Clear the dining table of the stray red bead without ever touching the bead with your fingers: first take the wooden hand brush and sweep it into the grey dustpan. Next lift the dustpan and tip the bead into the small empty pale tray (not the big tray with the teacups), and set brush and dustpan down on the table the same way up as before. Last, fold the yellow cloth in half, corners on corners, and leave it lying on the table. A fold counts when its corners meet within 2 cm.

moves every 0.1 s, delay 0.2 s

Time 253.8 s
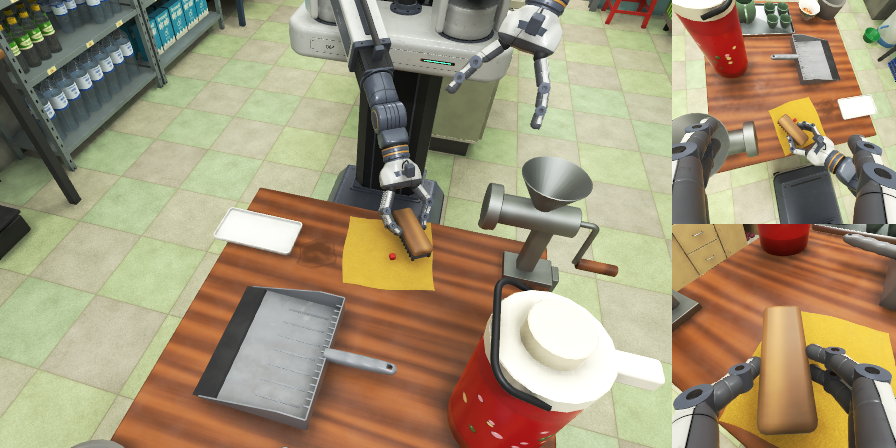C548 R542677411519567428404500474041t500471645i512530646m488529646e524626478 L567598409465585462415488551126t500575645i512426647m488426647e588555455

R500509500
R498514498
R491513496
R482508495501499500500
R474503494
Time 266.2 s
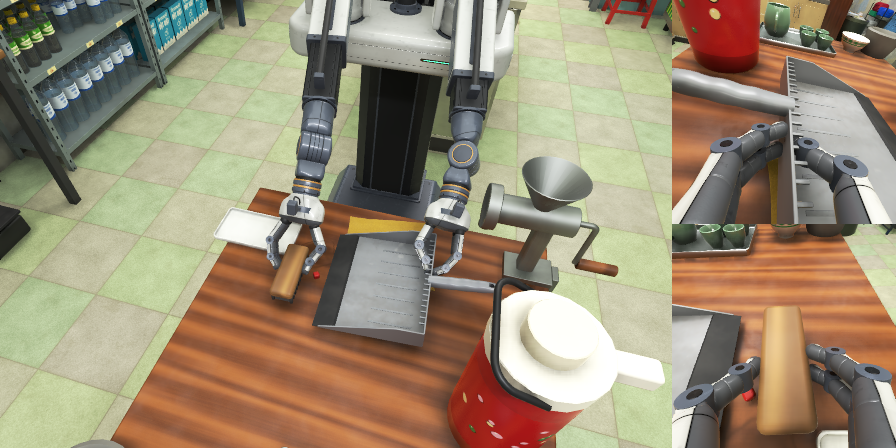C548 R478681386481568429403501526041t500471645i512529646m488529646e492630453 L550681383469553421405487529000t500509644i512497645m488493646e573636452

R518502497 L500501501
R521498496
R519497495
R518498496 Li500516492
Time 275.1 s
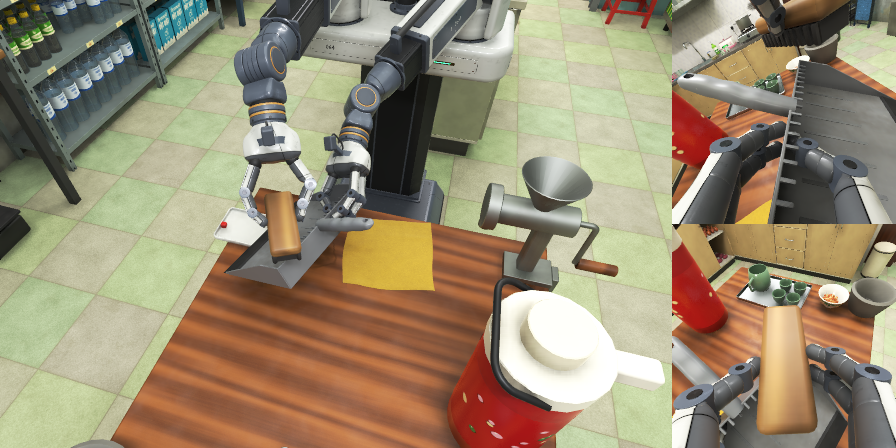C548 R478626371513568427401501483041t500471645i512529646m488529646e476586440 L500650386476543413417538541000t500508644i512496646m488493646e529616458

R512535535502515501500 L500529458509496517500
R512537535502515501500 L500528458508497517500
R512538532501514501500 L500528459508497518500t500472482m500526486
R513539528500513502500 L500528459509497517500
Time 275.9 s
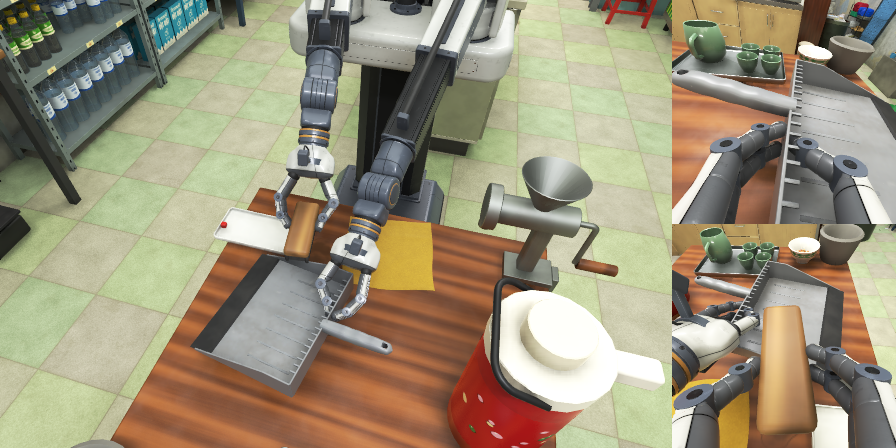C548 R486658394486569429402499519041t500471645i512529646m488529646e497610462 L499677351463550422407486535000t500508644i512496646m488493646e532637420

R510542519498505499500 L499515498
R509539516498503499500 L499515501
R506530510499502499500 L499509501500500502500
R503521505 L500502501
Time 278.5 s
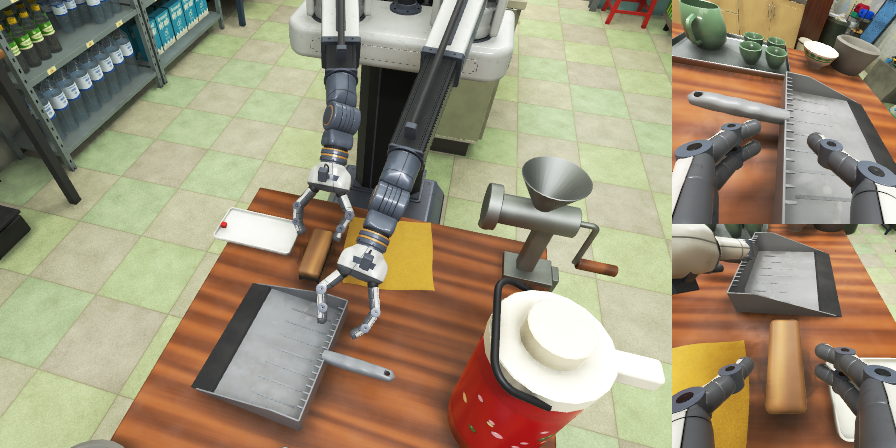C548 R493672405481570431403494522060t500462645i512538647m488538647e505620471 L503674352462553424408486536054t500537645i512465647m488465647e537631420

R508500501510487509500 L521496516503509486500
R508501501511486509500i500501500m500501500 L522498517503509486500
R508500501511486508500 L522498517503510486500
R508500502510486507500 L522497517504511487500
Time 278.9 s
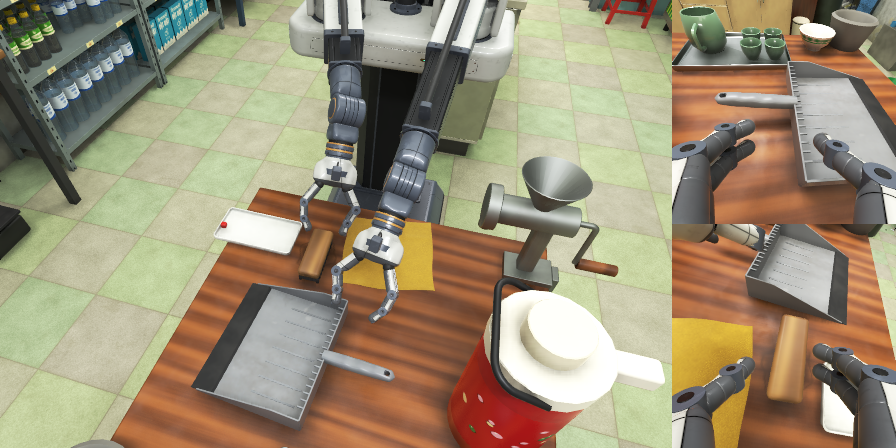C548 R496672406483577439402480502059t500461645i512537647m488537647e506617467 L512672359464563431412502547059t500539645i512463647m488462647e543625423

R507500502510485506500 L522497517504511487500
R507500501510484506500 L521498517504511487500
R507500501510484505500 L521498517504511488500
R507500501510484505500 L521498518504512488500
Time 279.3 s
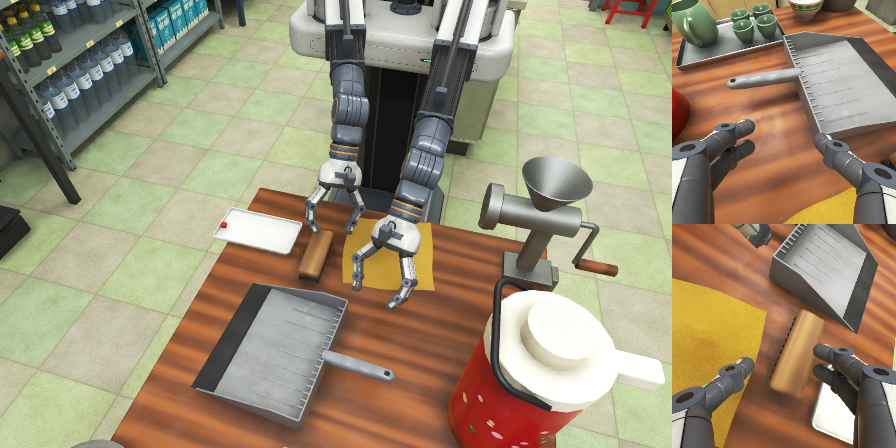C548 R499673407487584448407471477060t500461645i512537647m488537647e507615463 L521672366467573440422515561059t500539645i512463647m488462647e550619426

R507500501509484504500 L520499518505512489500
R507500501509484503500 L519499518505512489500
R506500501509484503500 L518499519505513490500
R506500501509483502500 L517499520505514490500
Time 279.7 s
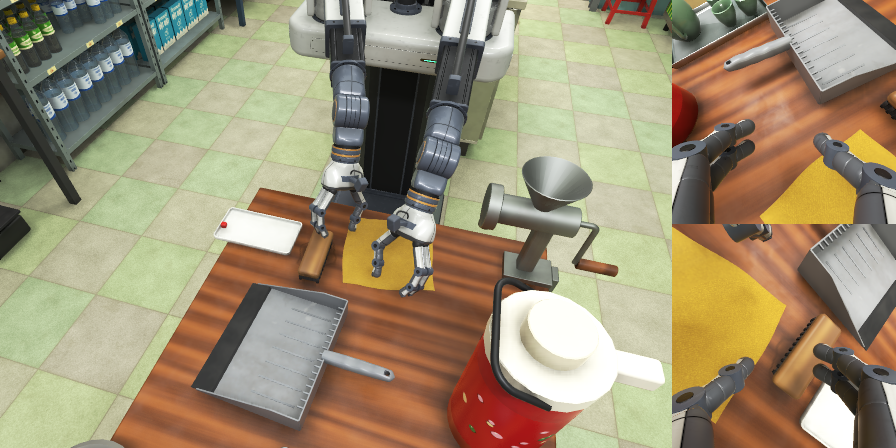C548 R503673407492590457417470452060t500461645i512537647m488537647e507613457 L530672373470581450437522574059t500539645i512463647m488462647e555615427

R507500502508483501500 L517500520506514491500
R507500501508482501500 L516501520506513491500
R507500501507482501500 L514501520506514492500
R506500501507482500500 L513501521506514493500
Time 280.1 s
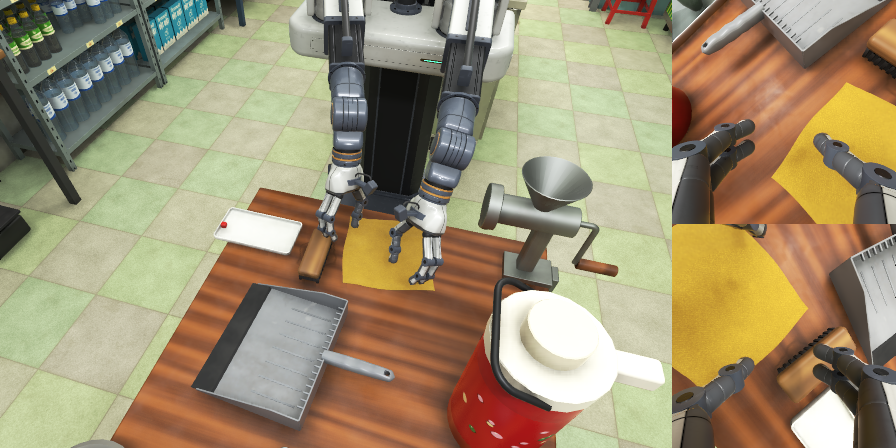C548 R506674407498594467433475431060t500461645i512538647m488537647e506611452 L537673382473589462456524587059t500539645i512463647m488462647e560612429

R506501501507482499500 L512501522506514493500
R506501501507482498500 L511502522507515494500
R506500501506482498500 L510502522507515494500
R506500501506482497500 L510503522507515495500
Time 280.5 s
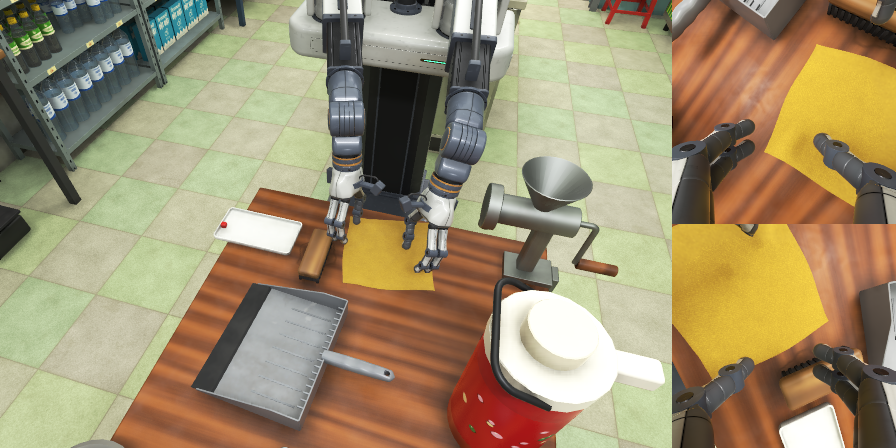C548 R508675408506597477454483413060t500461645i512538647m488537647e504611446 L542674391476594475477520595059t500539645i512463647m488462647e563611430

R506500501506482497500 L510503523507515496500
R506501501505482496500 L510503523508515496500
R506500501504484496500 L509502521508514497500
R504500501503490497500 L505501513505509498500
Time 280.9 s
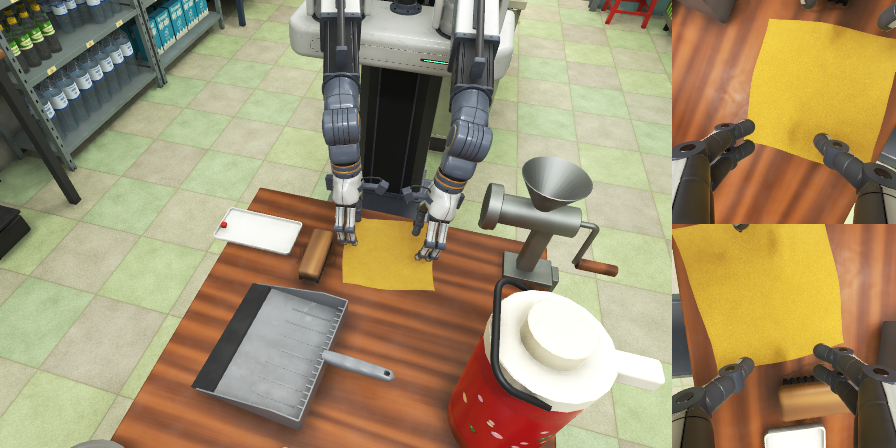C548 R511676408514598488478492403060t500461645i512538647m488537647e503611440 L547675400479597489499511599059t500539645i512463647m488462647e565610430

hold
hold
R500499501500500500500 L500498501
R500500501 L500500501
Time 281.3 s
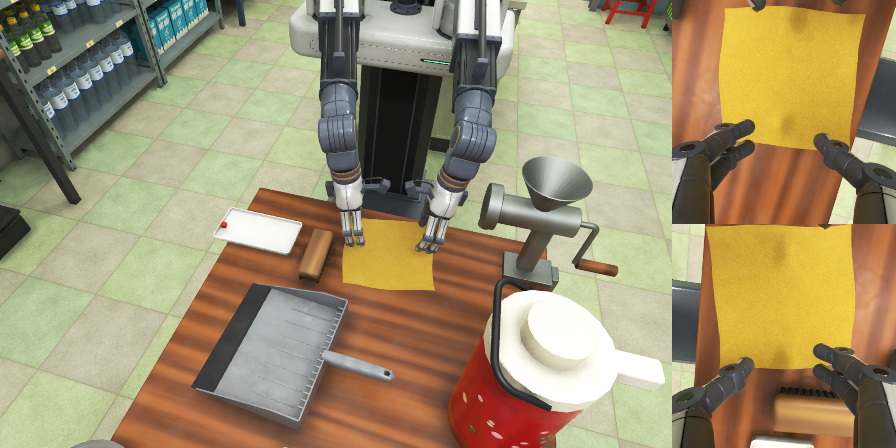C548 R513676408519598494489496401060t500461645i512538647m488537647e502612437 L548676405480598497510505599059t500539645i512463647m488462647e565611430

R500508500 L500509501
R500517500 L500519501
R500521500 L500522501
R500519500 L500521501
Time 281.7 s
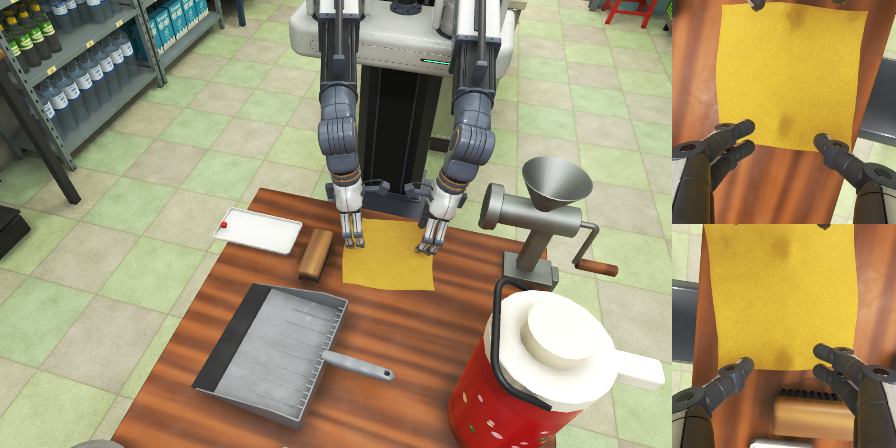C548 R513680408519598494489496401060t500461645i512538647m488537647e502615437 L548680405480598498510504599059t500539645i512463647m488462647e565614430

R500514500 L500516502
R500510500 L500511501
R500508501 L500508501
R500507501 L500508501
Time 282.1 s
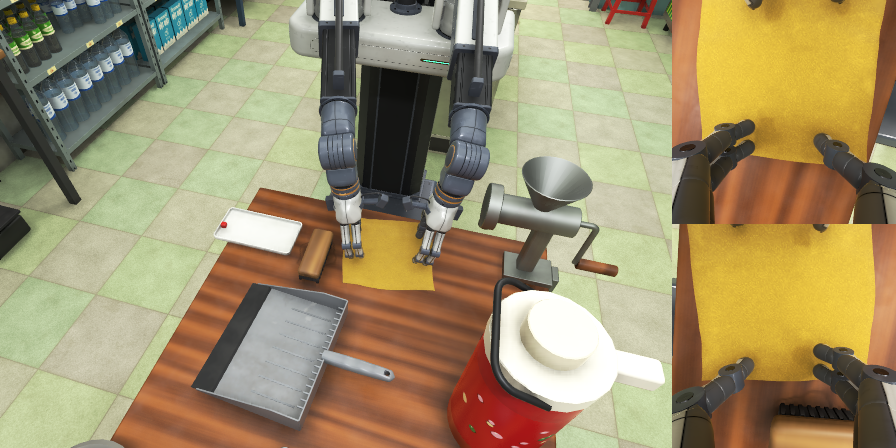C548 R513687408519598494489496401060t500461645i512538647m488537647e502621436 L548688405480598498510504599059t500539645i512463647m488462647e565620430

R500504501
hold
L500503500t500501501
hold
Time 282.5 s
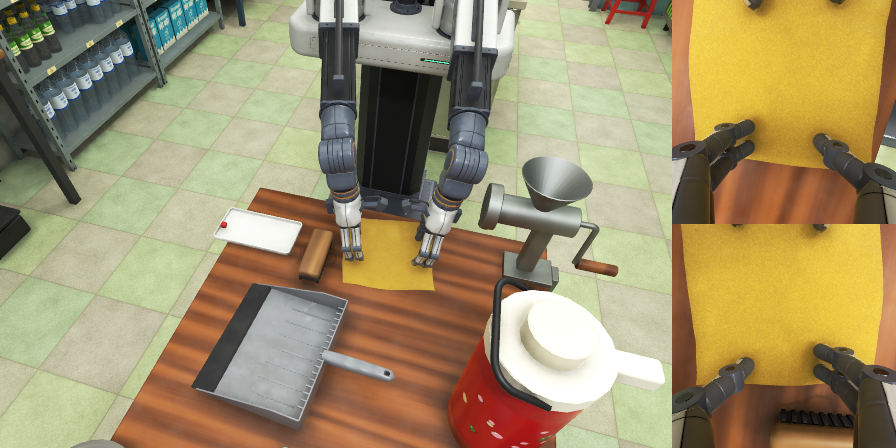C548 R513688408519598494489496401059t500461645i512538647m488538647e502622436 L548689405480598498510504599058t500538645i512463647m488462647e565621429

Rt500504500i500496500m500496500 Lt500496501i500504500m500504500
Rt500512500i500488500m500488500 Lt500488501i500512500m500512500
Li500512500
Rt500512500i500488500m500488500 Lt500488500i500513500m500512500
Rt500511500m500488500 Lt500487500i500506500m500511500
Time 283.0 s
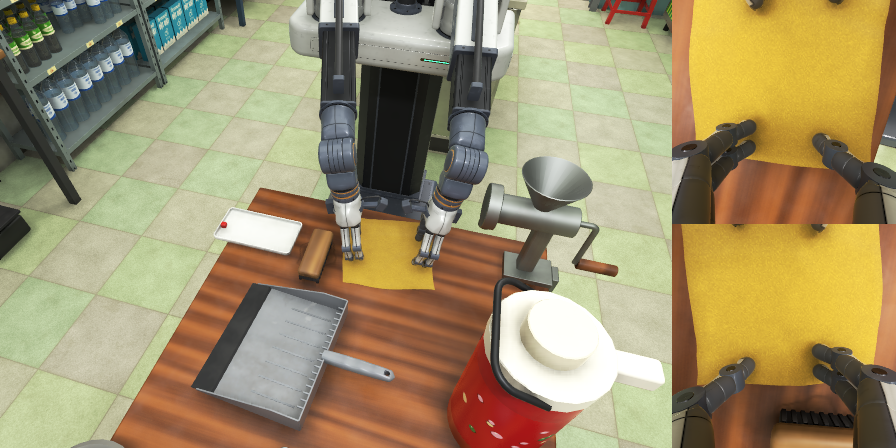C548 R513688408519598494489496401049t500466645i512531647m488533647e502622436 L549689405481598499510503599050t500536646i512469647m488468647e565621429

Rt500504500i500495500 Lt500488500i500506500m500505500
Rt500504500i500495500m500495500 Lt500494500i500504500m500505500
Rt500503500m500495500 Lt500496500i500501500m500501500
Rt500511497i500492498m500491498 Lt500487495i500509497m500510497
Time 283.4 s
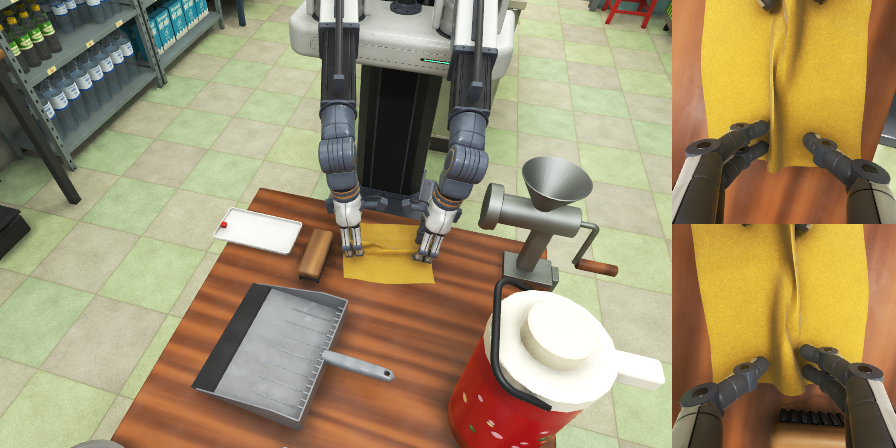C548 R513688408518598493489495401030t500476645i512522647m488524647e502622436 L549689405481598499510503599030t500525646i512478647m488478647e565621429

Rt500522491i500484494m500482494 Lt500476491i500517494m500517494
Rt500528486i500478491m500475491 Lt500470486i500522491m500522491
Rt500524487i500480491m500478491 Lt500477488i500520492m500520493
Rt500513494i500487495m500487495 Lt500484492i500515494m500515495
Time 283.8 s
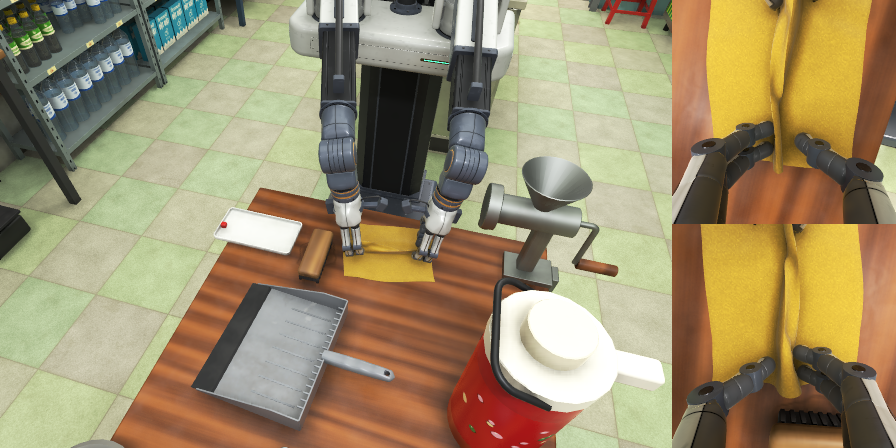C548 R513689408518598493490495401003t500492640i512511643m488513644e502623437 L548690405481598498510504599003t500509641i512490643m488489643e565622429

Rt500508498i500491498m500492498 Lt500486494i500513495m500512496
R500498500t500503501i500495500m500496500 L501498501t500485492i500515494m500513495
R500494500t500502501i500496499m500497500 L501494501t500483490i500517492m500515493
R500490501t500503500i500494498m500495499 L500490500t500482490m500516493
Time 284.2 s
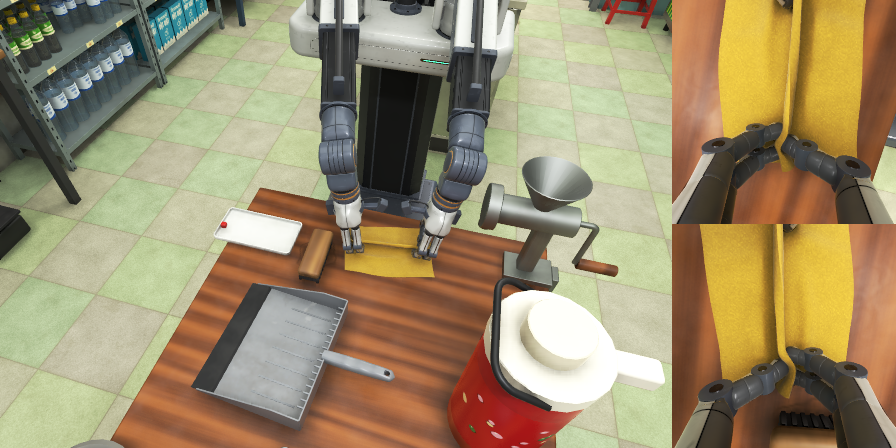C548 R513689408519598494489496401000t500496640i512507644m488508643e502622436 L548690405480598497510505599000t500505640i512493643m488494642e565622430

R500487501t500504499i500493498 L500487500t500484491i500516492m500515493
R500486500t500505498m500494498 L500486500t500489495i500512495m500511496
R499484498499500500500m500493498 L500484498t500494498i500508497m500507498
R499481495t500506498i500492497 L500481496499500500500t500496499i500506498m500505499
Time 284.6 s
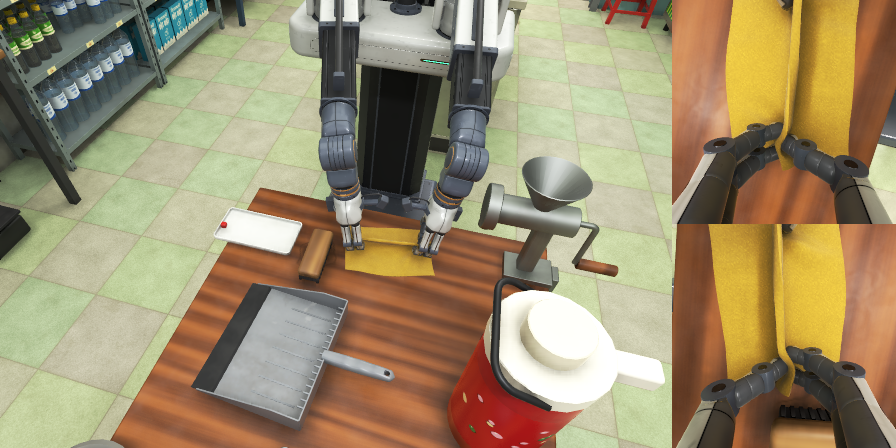C548 R513685408519598494489496401000t500496641i512507645m488508644e502619437 L548686405480598497510505599000t500505640i512493644m488494643e565618430

R499479492498500500500 L500479492498500500500t500495498
R498477489497500500500m500493497 L499477489497500500500t500494498i500507497m500506498
R498477487496500501500t500507497i500491496m500492497 L499476487496500500500
R498478486496500501500 L499477486496500501500i500508497
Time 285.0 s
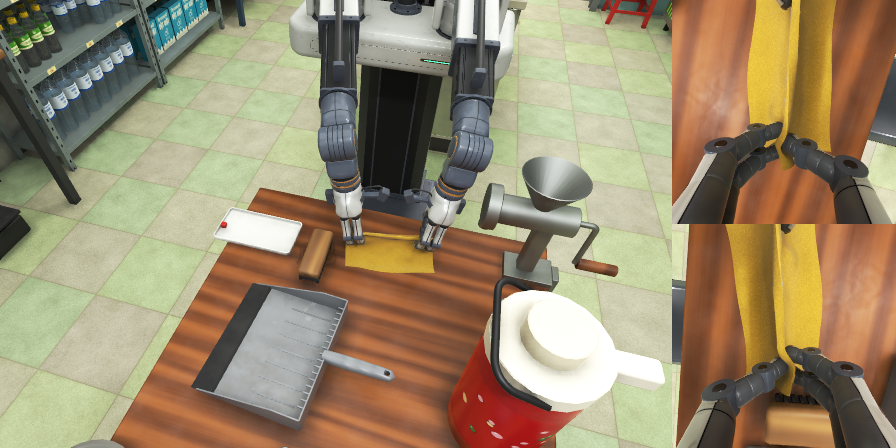C548 R512678405518598492489493401000t500496642i512507645m488508645e502612435 L548679402481598496510506599000t500506641i512493645m488494644e565612428

R498480483496500501500 L499479483496500501500t500493497m500507497
R497482480495500500500 L499482480495500501500
R496485477494500500500 L498485478494500500500
R496489476494500501500t500509496i500490496m500491496 L498488476494500500500t500491496i500510496m500508497
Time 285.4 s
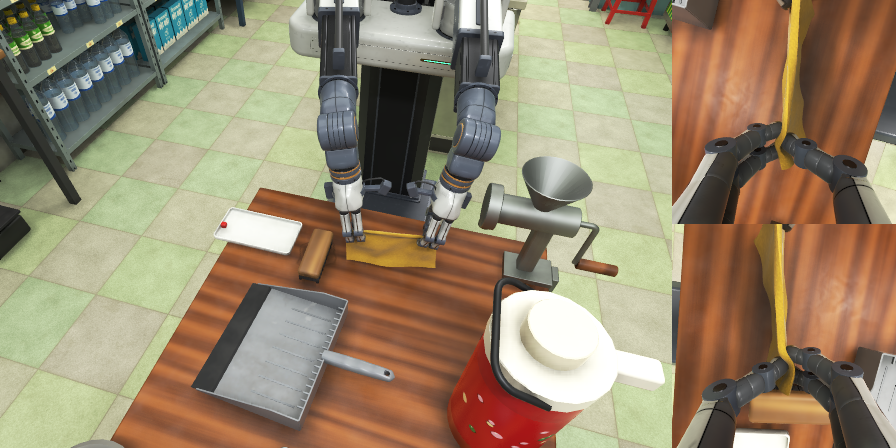C548 R512669398517598486489488401000t500496642i512507645m488508645e501606431 L548670395480597490510512599000t500505642i512493645m488494645e565606425

R496491475493500501500t500512494i500487494m500488494 L498490474493500501500t500488494i500512494m500511495
R497492476493500501500t500515492i500485493m500486493 L499492475493500501500t500485492i500515493m500513494
R497494485t500517490i500482491m500483492 L500494485t500482490i500517491m500516492
Rt500520488i500480490m500481490 Lt500480488i500519490m500518491
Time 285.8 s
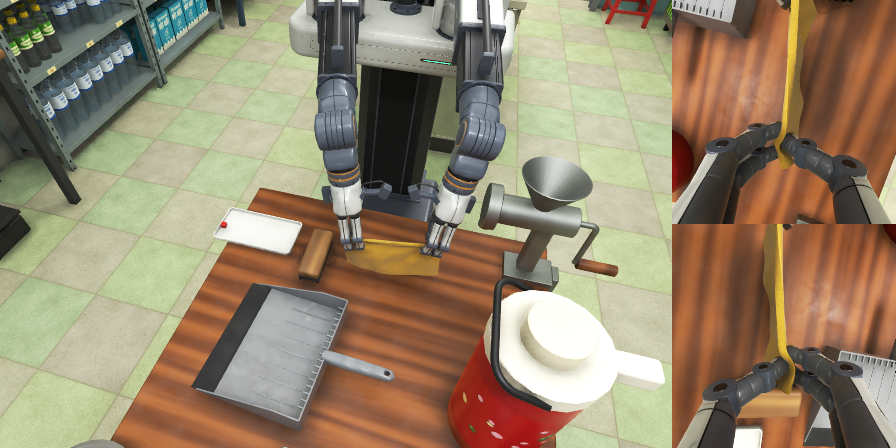C548 R510665387517596478490479403000t500496642i512507645m488508645e501604426 L547666384479596482510521597000t500505642i512493645m488494645e564603419

Rt500522485i500478488m500479488 Lt500478485i500522488m500520489
L501499502
Rm500479489
Rt500522486 Lt500478486
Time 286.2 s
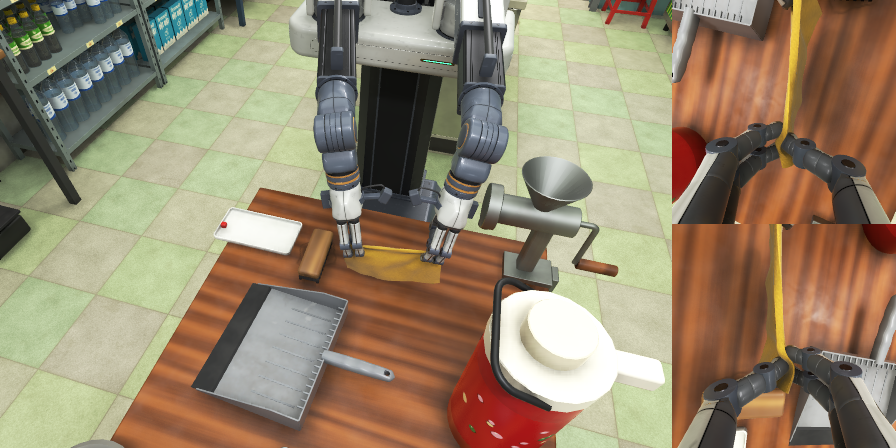C548 R510664384516596475490477403000t500497642i512507645m488507645e501603425 L546665381479596480510523597000t500505642i512494645m488494645e564603418

hold
hold
hold
hold
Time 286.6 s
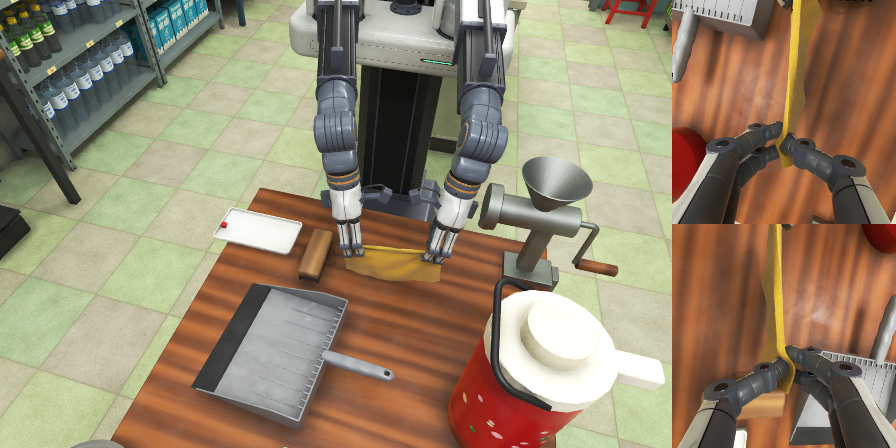C548 R510664384516596475490477403000t500497642i512507645m488507645e501603425 L546665381479596479510523597000t500504642i512494645m488494645e564603418

hold
hold
hold
hold
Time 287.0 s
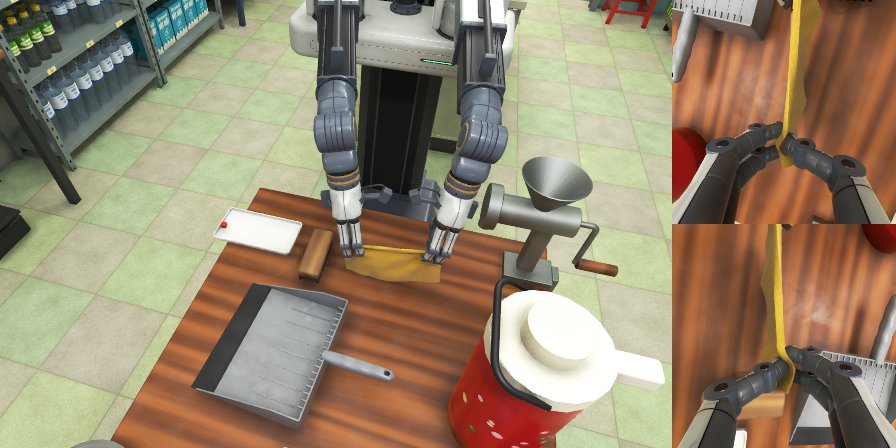C548 R510664384516596475490477403000t500497642i512507645m488507645e501603425 L546665381479596479510523597000t500504642i512494645m488494645e564603418

R499500503499500500500 L501501502499500500500
R499508509494500500500 L502508508494500501500
R500516516489500501500 L503516516489500501500
R500518524488500502500 L504518524488500501500
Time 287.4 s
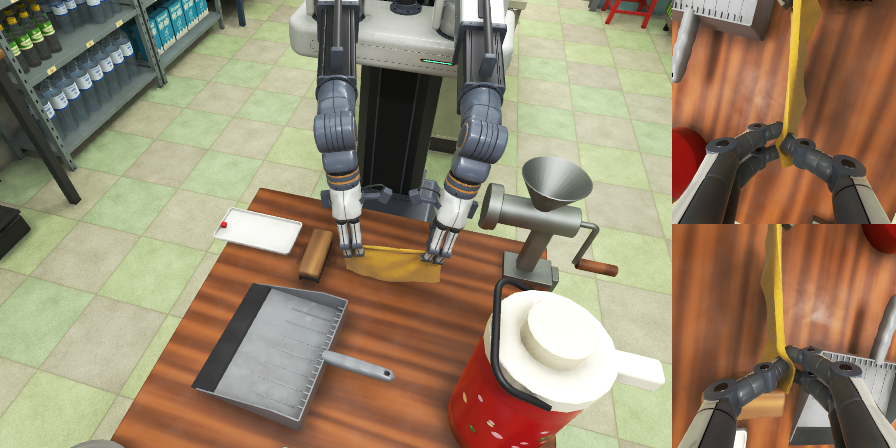C548 R510665385516595474490476404000t500497642i512507645m488507645e501605428 L546666382479595478510524597000t500504642i512494645m488494645e565604421

R501515528489500502500 L504515528489500501500
R501511532492500501500 L504511532492500501500
R502508535494500500500 L505508534494500500500
R502508535496500500500 L505508534
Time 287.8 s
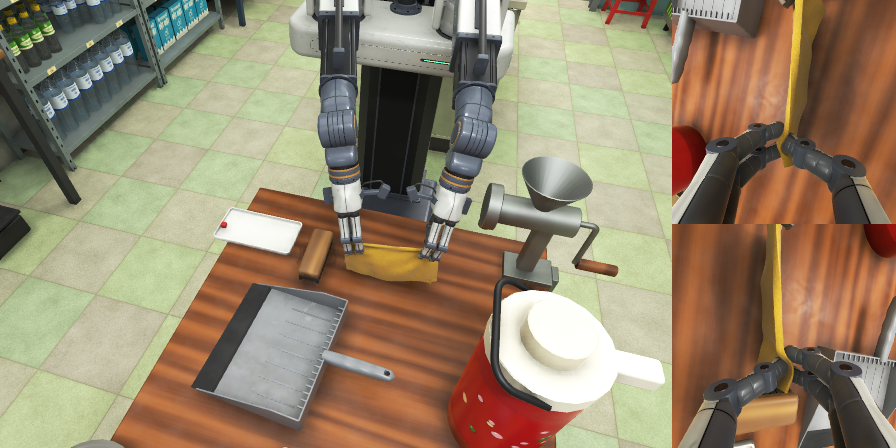C548 R511672393515590460490461409000t500497642i512507645m488507645e502612445 L547672390477590464509539592000t500504642i512494645m488494645e567612439

R503510533497500501500 L505510532
R502513529 L505513528501500500500
R502515526499500500500 L504515525502500500500
R501516524 L504516523504500500500
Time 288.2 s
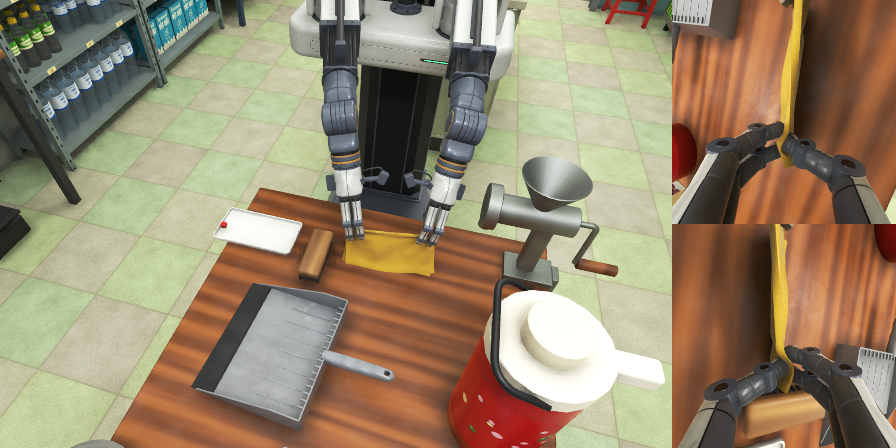C548 R512676406514588455491456411000t500497642i512507645m488507645e504616460 L548676403477589460509543590000t500504642i512494645m488494645e568615452

R501516523 L504517523505500499500
R501516523 L504516522505500499500
R501516522t500521486 L503515521504500499500
R500510515t500513492i500486493m500487493 L502510514t500487492i500513493m500512494
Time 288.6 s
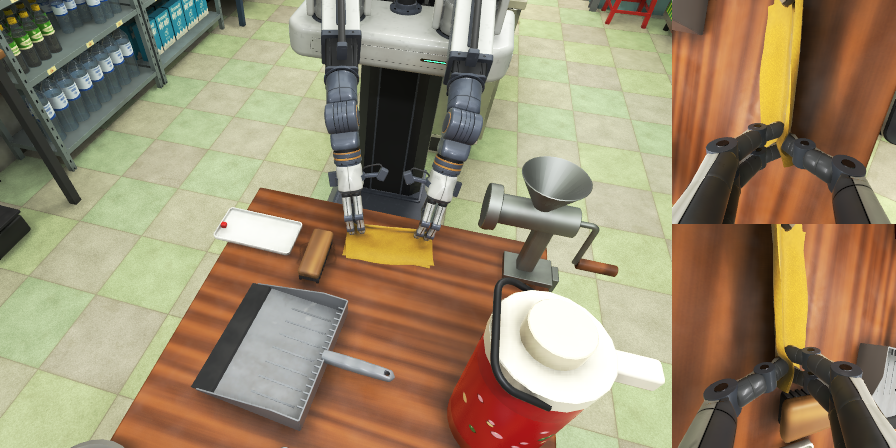C548 R513683415514588454490455411000t500497642i512507645m488507645e504621469 L550684412477591465510538592000t500504642i512494645m488494645e569619457

Rt500495501i500502499m500502499 L502504507501500500500t500504500i500497499m500496499
Rt500482504i500514501m500513501 Lt500517503i500486501m500485501
Rt500479504i500516501m500515501 Lt500519504i500484501m500483502
Rm500514502 Lt500517504i500486502m500485503
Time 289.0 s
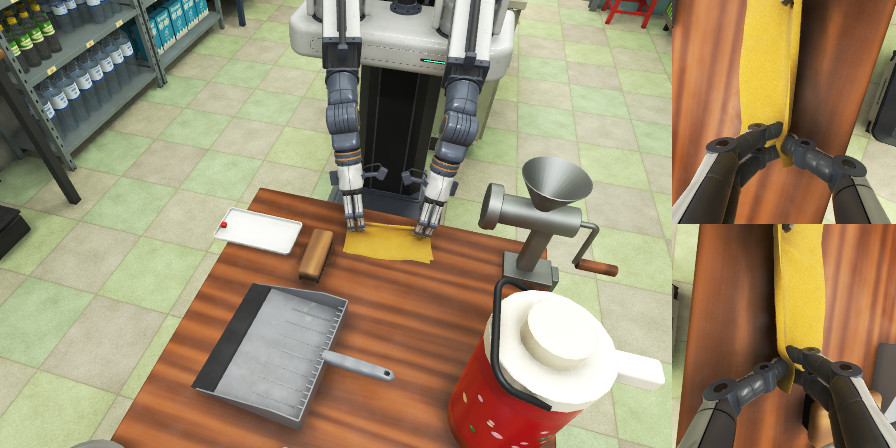C548 R513686420514588454490455411000t500495642i512508645m488508645e504623472 L550687417477592467510535593000t500506642i512492645m488493644e569621459

Rt500493501i500506501m500506501 Lt500507501i500493501m500494501
Li500498500
Lt500499500
hold
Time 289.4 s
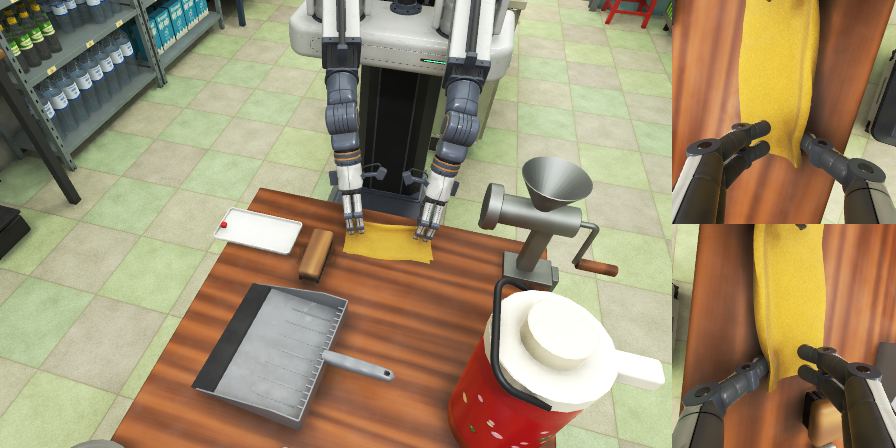C548 R513686420514588454490455411028t500477645i512522647m488522647e504623472 L550687417477592468510535593028t500523646i512478646m488478646e569621459

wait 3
R500500501
hold
R500500500t500498500
hold
hold
R501495505t500489501i500508500m500508500 L500494504503500500500t500508500i500492500m500492500
R501489509t500491501i500504500m500504500 L501488508507500499500t500504500i500496500m500496500
R500482508502500500500t500486500i500511500m500511500 L501481507507500499500t500512500i500489500m500488500
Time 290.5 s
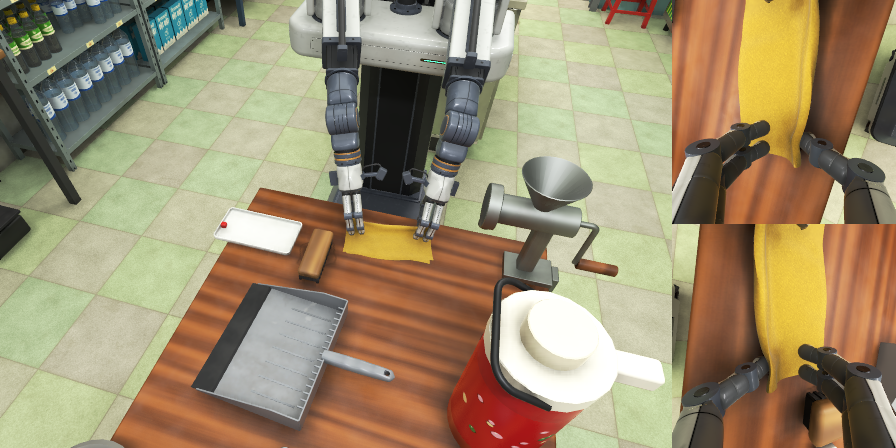C548 R513686421514588454490455411031t500475645i512523647m488523647e504623473 L550687418477592469510534594030t500524646i512477646m488477646e569620459

R499476503504500500500t500490500i500511500m500511500 L501477503506500499500t500512500i500488500m500488500
R498469493507500499500m500510500 L501469494504500500500t500510500
R497462486510500498500 L500462487i500494500
R496459482512500499500 L500459484
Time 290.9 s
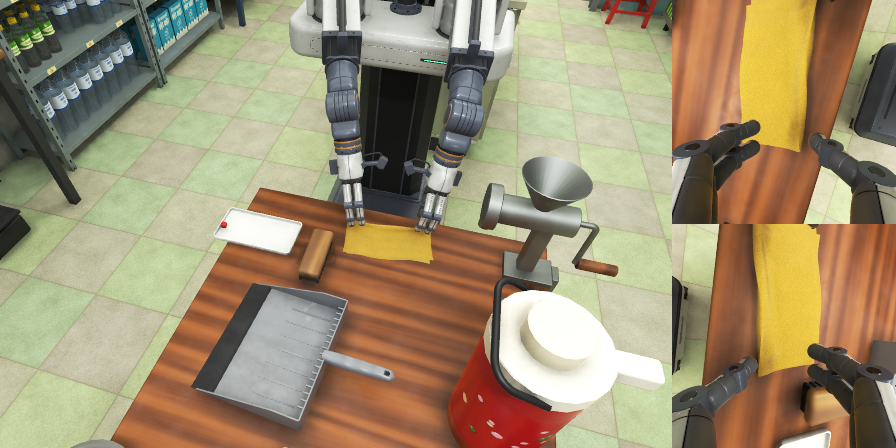C548 R513677422515590459490460409056t500462646i512535647m488535647e504615471 L551677419479595477510525596056t500537646i512464646m488464647e569612456

R496461483512500499500 L500462485
R498475489508500499500 L500475490
R499490497 L500490496
R500498501
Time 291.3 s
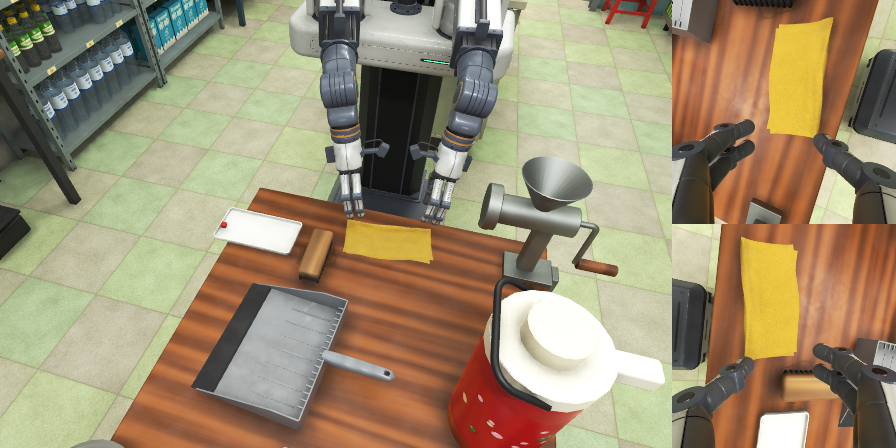C548 R512662416516595473490475404059t500461646i512537647m488537647e502601457 L551663413478595478510525596059t500539646i512462646m488462646e569601450

hold
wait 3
L499499500
hold
hold
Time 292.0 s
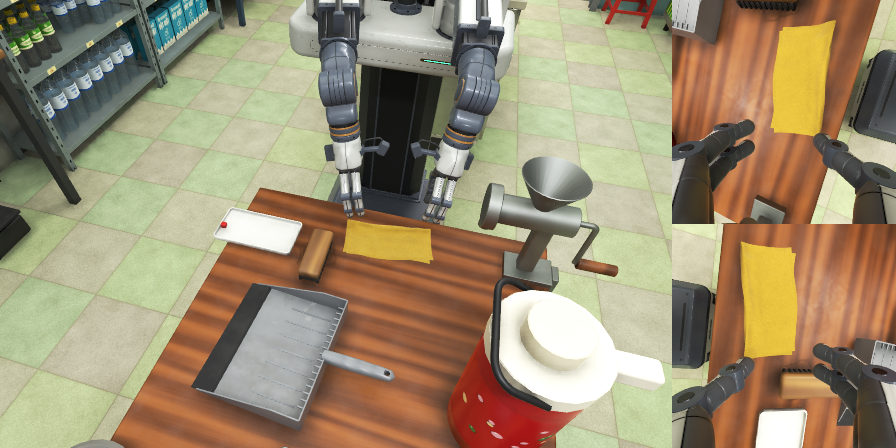C548 R512662416517595474490475404059t500461646i512537647m488537647e502601457 L551663412478595477510525596059t500539646i512462646m488462646e569601450

hold
hold
hold
hold
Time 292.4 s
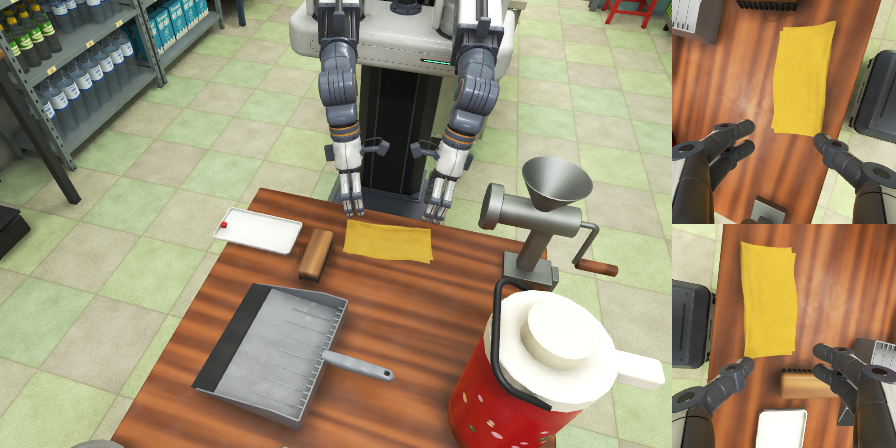C548 R512662416517595474490475404059t500461646i512537647m488537647e502601457 L551663412478595477510525596059t500539646i512462646m488462646e569601450

hold
hold
hold
hold
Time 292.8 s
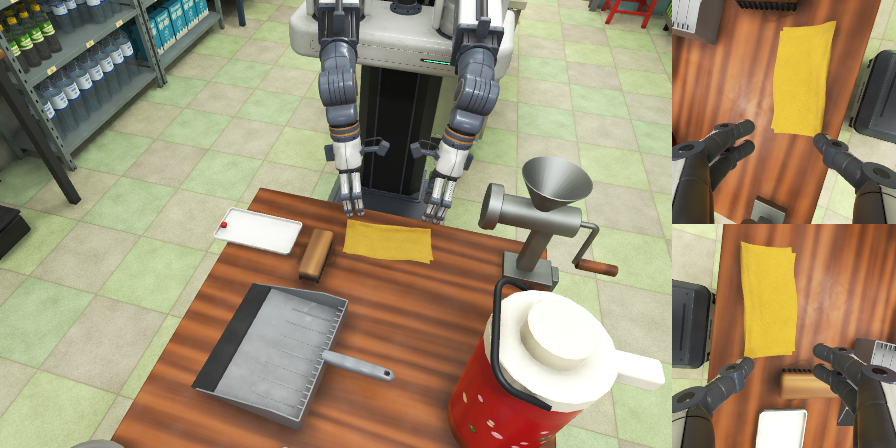C548 R512662416517595474490475404059t500461646i512537647m488537647e502601457 L551663412478595477510525596059t500539646i512462646m488462646e569601450

done
